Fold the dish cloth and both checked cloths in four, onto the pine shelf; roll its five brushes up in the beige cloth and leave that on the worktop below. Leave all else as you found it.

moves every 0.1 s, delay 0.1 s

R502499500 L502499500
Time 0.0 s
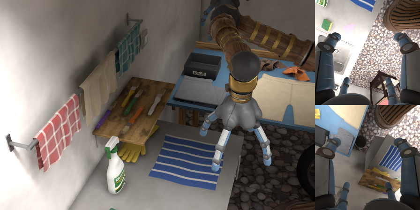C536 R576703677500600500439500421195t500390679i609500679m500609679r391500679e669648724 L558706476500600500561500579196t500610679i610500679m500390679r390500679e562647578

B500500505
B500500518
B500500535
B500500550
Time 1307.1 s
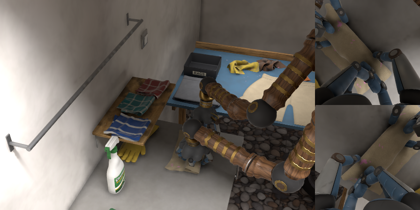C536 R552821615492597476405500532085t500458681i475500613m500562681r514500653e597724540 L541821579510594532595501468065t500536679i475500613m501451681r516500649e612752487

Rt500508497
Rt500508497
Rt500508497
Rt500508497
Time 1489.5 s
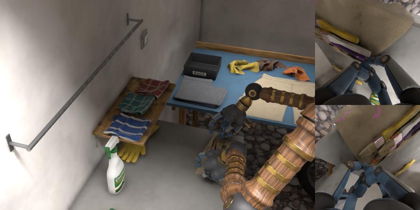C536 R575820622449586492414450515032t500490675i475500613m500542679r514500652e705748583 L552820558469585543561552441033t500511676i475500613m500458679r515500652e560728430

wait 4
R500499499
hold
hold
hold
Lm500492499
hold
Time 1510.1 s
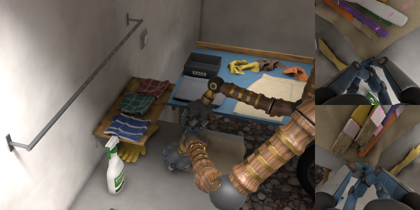C536 R536819632455589490413458525000t500495675i475500613m500513679r514500652e657755584 L514820572474587541585542466000t500505675i475500613m500489678r515500652e552725445

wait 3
R502498499 L502498499
R503497499 L503497499
R504497498 L504497499
R504497498 L505497498
R505496499 L505496498
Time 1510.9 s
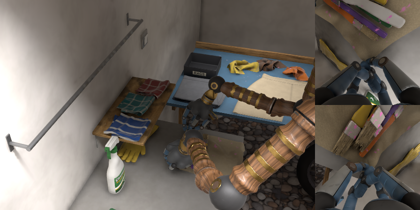C536 R537818631455589490413458525000t500495675i475500613m500513679r514500652e658755584 L515819571474587541584542466000t500505675i475500613m500489678r515500652e552725445

R505496498 L505496498
R505496498 L505496498
R505495498 L506495498
R506495498 L506495498
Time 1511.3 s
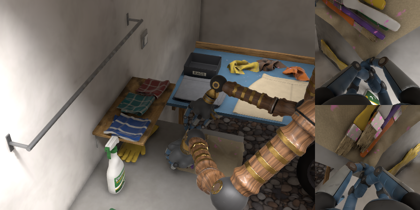C536 R539817631455589490413458525000t500495675i475500613m500513679r514500652e660755584 L517817571473587541585542467000t500505675i475500613m500489678r515500652e553726443

R506495498 L507495498
R506494498 L507495498
R507494497 L506494497
R507495497 L506494497
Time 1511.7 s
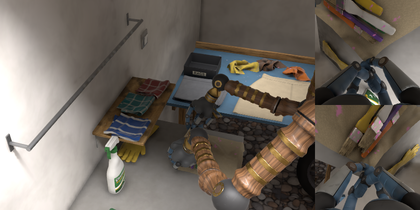C536 R541815630455589490413458526000t500495675i475500613m500513679r514500652e663755584 L520815570474587541585542467000t500505675i475500613m500489678r515500652e553726442

R507494498 L507494498e498498497
R507494498 L507494498e498498498
R506494498 L507494498e500499497
R506494498 L508495497e501500497
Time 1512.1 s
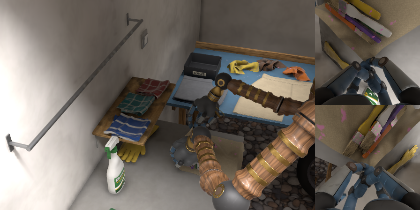C536 R544813629455589490413458525000t500495675i475500613m500513679r514500652e666755584 L522813569473587542584542467000t500505675i475500613m500489678r515500652e553725440

R507494497 L508494497e500500497
R507494497 L507494498e500499498
R507494498 L506495498e500499498
R506495498 L507495498e500500498
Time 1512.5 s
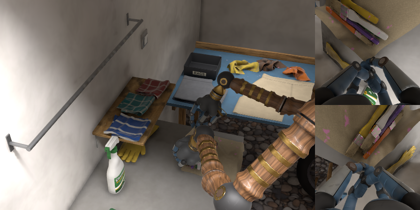C536 R546810628455589490413458525000t500495675i475500613m500513679r514500652e669755584 L525810568473587541584542467000t500505675i475500613m500489678r515500652e554725438

R506495498 L507494498e500500498
R506495498 L506495498e500499498
R506495499 L506495498
R506495499 L506496498
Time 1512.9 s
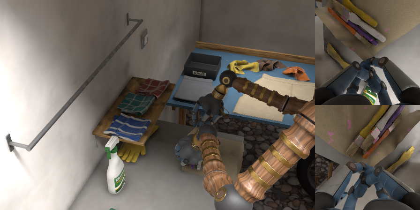C536 R549808627455589490413458525000t500495675i475500613m500513679r514500652e672755584 L527808567473587541585542467000t500505675i475500613m500489678r515500652e555725436

R505496498 L505496498
R505497498 L505496499
R504497499 L504496499
R504496499 L504497499
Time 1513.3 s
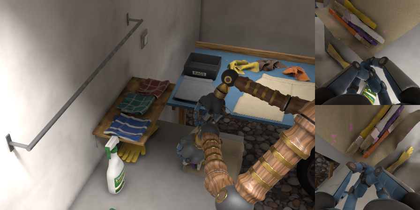C536 R551807627455589490413458525000t500495675i475500613m500513679r514500652e674755584 L529807567474587541585542466000t500505675i475500613m500489678r515500652e555725435

R503497499t500502499 L504497499
R502498499
L501499499
hold
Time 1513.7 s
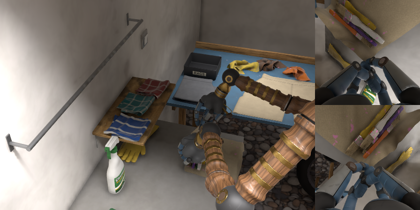C536 R551806626455589490413458525000t500494675i475500613m501512679r514500652e675755584 L530806566474587541585542466000t500505675i475500613m500489678r515500652e555726435

hold
hold
hold
hold
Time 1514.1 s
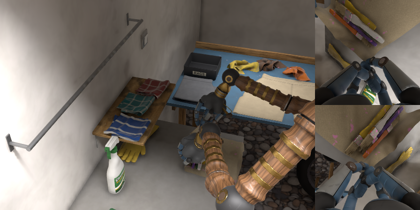C536 R551806626455589490413458525000t500493676i475500613m500511678r514500652e674755584 L530806566474587541585542466000t500505675i475500613m500489678r515500652e555726435

hold
hold
hold
hold
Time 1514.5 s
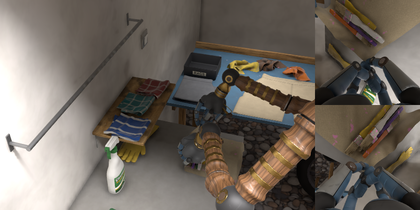C536 R551806626455589490413458525000t500493676i475500613m500511678r514500652e674755584 L530806566474587541585542466000t500505675i475500613m500489678r515500652e555726435

hold
hold
hold
hold
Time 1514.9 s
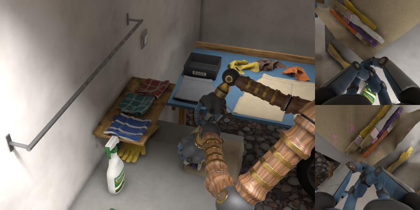C536 R551806626455589490413458525000t500493676i475500613m500511678r515500652e674755584 L530806566474587541585542466000t500505675i475500613m500489678r515500652e555726435

hold
hold
hold
hold
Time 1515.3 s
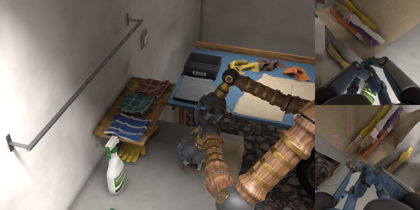C536 R551806626455589490413458525000t500493676i475500613m500511678r515500652e674755584 L530806566474587541585542466000t500505675i475500613m500489678r515500652e555726435

hold
hold
hold
hold
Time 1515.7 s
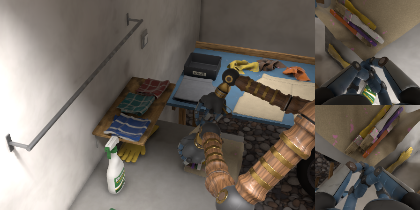C536 R551806626455589490413458525000t500493676i475500613m500510678r515500652e674755584 L530806566474587541585542466000t500505675i475500613m500489678r515500652e555726435

hold
hold
hold
hold
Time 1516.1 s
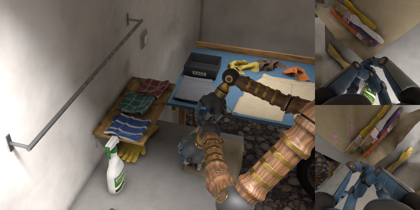C536 R551806626455589490413458525000t500493676i475500613m500510678r515500652e674755584 L530806566474587541585542466000t500505675i475500613m500489678r515500652e555726435

hold
hold
hold
hold
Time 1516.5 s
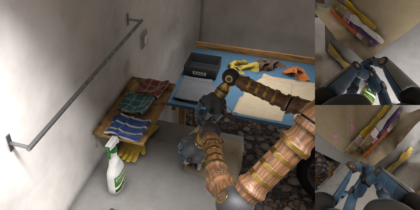C536 R551806626455589490413458525000t500493676i475500613m500510678r515500652e674755584 L530806566474587541585542466000t500505675i475500613m500489678r515500652e555726435

hold
hold
hold
hold
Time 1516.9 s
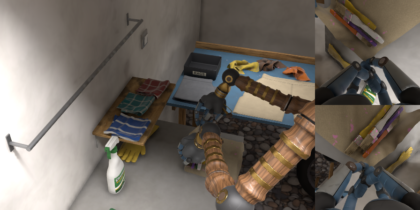C536 R551806626455589490413458525000t500493676i475500613m500510678r515500652e674755584 L530806566474587541585542466000t500505675i475500613m500489678r515500652e555726435

hold
hold
hold
hold
hold
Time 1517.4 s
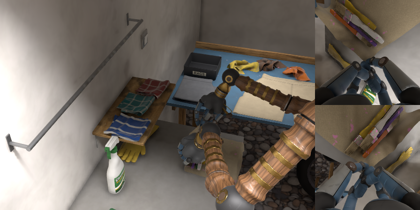C536 R551806626455589490413458525000t500493676i475500613m500510678r515500652e674755584 L530806566474587541585542466000t500505675i475500613m500489678r515500652e555726435

hold
hold
hold
hold
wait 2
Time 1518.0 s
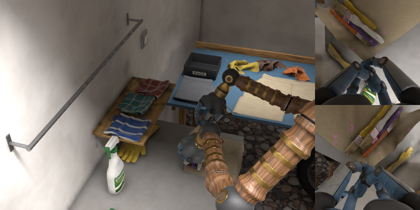C536 R551806626455589490413458525000t500493676i475500613m500510678r515500652e674755584 L530806566474587541585542466000t500505675i475500613m500489678r515500652e555726435

hold
hold
hold
hold
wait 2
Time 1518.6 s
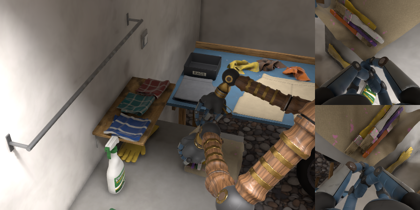C536 R551806626455589490413458525000t500493676i475500613m500510678r515500652e674755584 L530806566474587541585542466000t500505675i475500613m500489678r515500652e555726435

hold
hold
hold
hold
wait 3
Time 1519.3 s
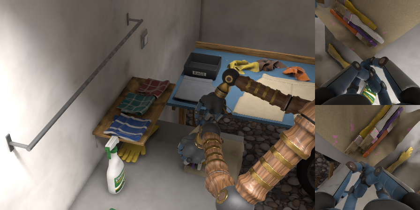C536 R551806626455589490413458525000t500493676i475500613m500510678r515500652e674755584 L530806566474587541585542466000t500505675i475500613m500489678r515500652e555726435

hold
hold
hold
hold
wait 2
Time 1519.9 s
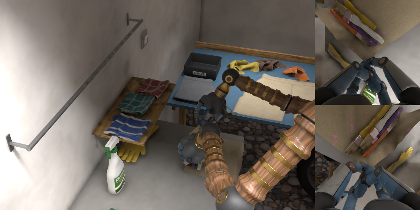C536 R551806626455589490413458525000t500493676i475500613m500510678r515500652e674755584 L530806566474587541585542466000t500505675i475500613m500489678r515500652e555726435

hold
hold
hold
R502498499 L502498499
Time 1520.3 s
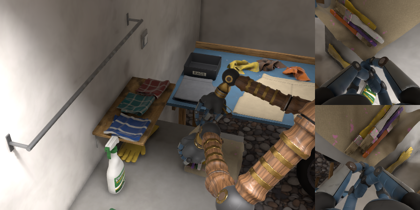C536 R551806626455589490413458525000t500493676i475500613m500510678r515500652e674755584 L530806566474587541585542466000t500505675i475500613m500489678r515500652e555726435

R504497499500500499500 L503497498500500499500
R505496498 L504496498
R504496498500500498500 L505496498499500499500
R505495498499499498500 L506496498499501499500
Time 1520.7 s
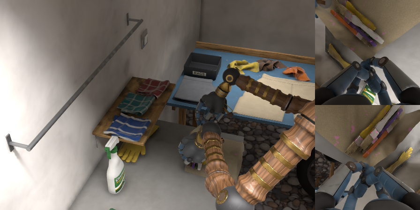C536 R553805626456589490412460525000t500493676i475500613m500510678r515500652e675755584 L531805566475588541585541466000t500505675i475500613m500489678r515500652e555725434

R505494498499499498500 L505495498499501498500
R506495498 L505495497
R506494498500500498500 L507494498499500498500
R507494498499500498500 L507494498499501498500
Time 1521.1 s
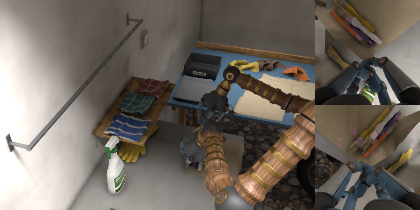C536 R555803625459590489411462525000t500493676i475500613m500510678r515500652e675755584 L533803565477589540586538465000t500505675i475500613m500489678r515500652e554724434

R507494498499499498500 L507494498
R507494498 L507495497500500499500
R507494498 L507495497
R507495498e505499503 L506495498
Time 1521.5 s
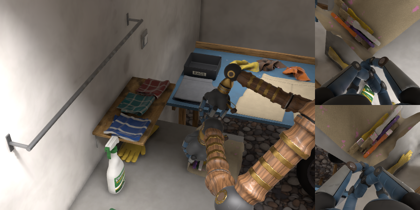C536 R557800624461591487410465525000t500493676i475500613m500510678r515500652e675755584 L536801564479589540586536464000t500505675i475500613m500489678r515500652e554724433

R506495497 L506495498
R505496497 L506496498e497497500
R505496499 L506496498
R505496499 L505497499
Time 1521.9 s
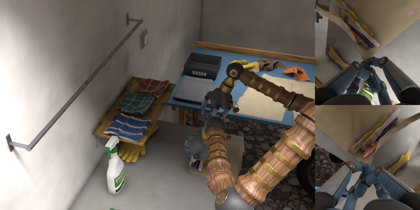C536 R560799623461591487410465525000t500493676i475500613m500510678r515500652e678755585 L538799563479589540586536464000t500505675i475500613m500489678r515500652e554723432

R504497498 L504498499
hold
hold
hold
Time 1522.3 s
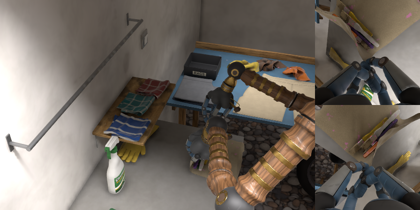C536 R561798623461591487410465525000t500493676i475500613m500510678r515500652e679754585 L539798563479589540586536464000t500505675i475500613m500489678r515500652e554723432

R501499500
hold
hold
hold
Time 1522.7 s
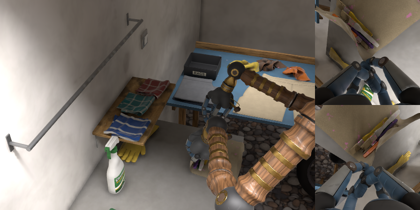C536 R561798623461591487410465525000t500493676i475500613m500510678r515500652e679754585 L539798563479589540586536464000t500505675i475500613m500489678r515500652e554723432

hold
hold
hold
hold
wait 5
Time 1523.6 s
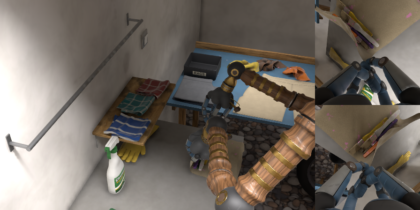C536 R561798623461591487410465525000t500493676i475500613m500510678r515500652e679754585 L539798563479589540586536464000t500505675i475500613m500489678r515500652e554723432

hold
hold
hold
hold
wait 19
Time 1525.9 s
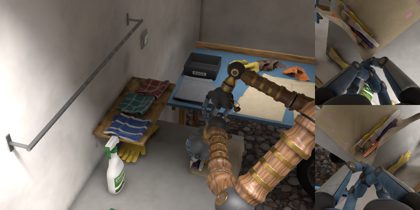C536 R561798623461591487410465525000t500493676i475500613m500510678r515500652e679754585 L539798563479589540586536464000t500505675i475500613m500489678r515500652e554723432

hold
hold
hold
hold
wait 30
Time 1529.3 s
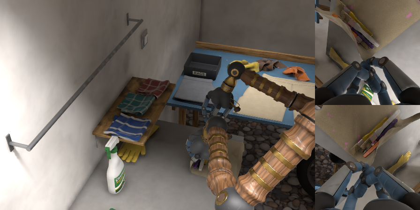C536 R561798623461591487410465525000t500493676i475500613m500510678r515500652e679754585 L539798563479589540586536464000t500505675i475500613m500489678r515500652e554723432

hold
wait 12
R503499499500501500500 L503499499
R504499499 L504498498
R505499499500501501500 L505498497500499500500
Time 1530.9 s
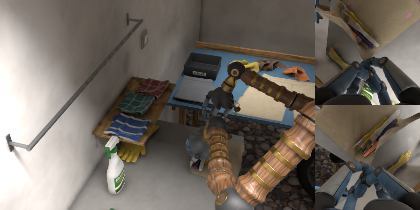C536 R561798623461591488410465525000t500493676i475500613m500510678r515500652e680754585 L540798563479589540586536464000t500505675i475500613m500489678r515500652e554723432

R506499499 L506499497501498501500
R507498499500501501500 L507499497
R506498499 L507499496
R507499499500501501500 L506500496501499500500
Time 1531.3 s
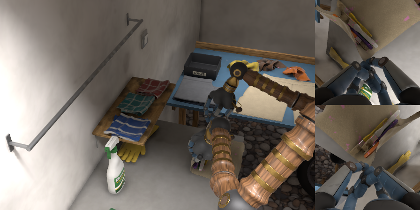C536 R563797623460591488411464527000t500493676i475500613m500510678r515500652e683754585 L542798562478589540587537466000t500505675i475500613m500489678r515500652e556724430

R507500499500502502500 L506500497501498501500
R508500499 L507499497501498501500
R508500499500501502500 L508500496501499502500
R509501498500501503500 L508502496501499502500
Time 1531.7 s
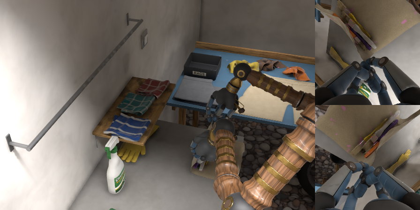C536 R566797623458590489412462528000t500493676i475500613m500510678r515500652e687753585 L544798560476588541587538469000t500505675i475500613m500489678r515500652e559726428

R509503498500501503500 L508504496501499502500
R509505499501500503500 L509505496501499503500
R508506499501500503500 L508506497501499503500
R508507498500501503500 L507506497501499502500
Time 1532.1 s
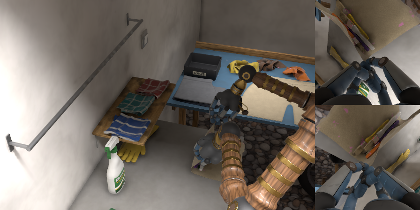C536 R569799622454588490414458529000t500493676i475500613m500510678r515500652e694751584 L547800559472587542586542471000t500505675i475500613m500489678r515500652e562727426

R507507498500501503500 L507507497501499502500
R507507499501501503500 L506506497501499503500
R507506499501501503500 L507506498501500503500
R507505499501500503500 L506505498502500502500
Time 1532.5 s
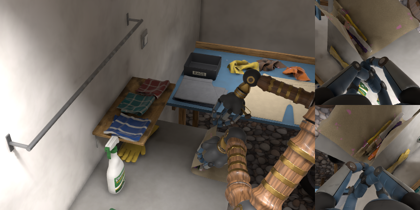C536 R571802622450586491416455530000t500493676i475500613m500510678r515500652e701749583 L550803558469585543585545472000t500506675i475500613m500489678r515500652e566729424

R506505499501500503500 L505506497502499502500
R505506498500501503500 L504506497501499503500
R505506498500501503500 L505506498501499503500
R504505499 L504505499501499502500
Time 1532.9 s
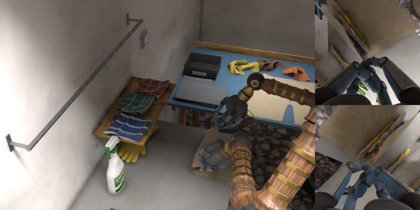C536 R574805621447584493418451530000t500493676i475500613m500510678r515500652e706748582 L552806557465583545583549474000t500506675i475500613m500489678r515500652e569731423

R504505499501500502500 L503505499
R503504499501500503500 L503505498501500502500
R503504500500501502500 L503504498501499502500
R503503500500501502500 L503503499
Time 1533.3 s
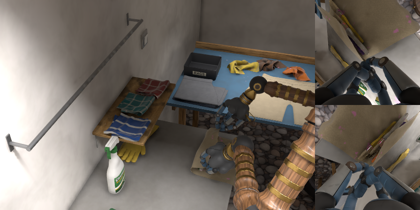C536 R575807621444583493420448530000t500493676i475500613m500510678r515500652e709746582 L553808556463581545582551475000t500506675i475500613m500489678r515500652e571732422

R503503499 L502503500500500501500
hold
hold
L501499499
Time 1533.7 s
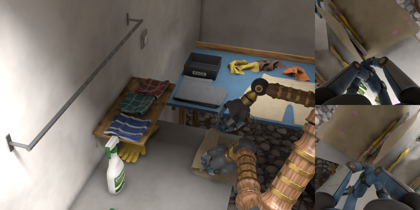C536 R575809621442581494421446530000t500493676i475500613m500510678r515500652e710746581 L553810556461580545581553476000t500506675i475500613m500489678r515500652e573733423

hold
hold
hold
hold
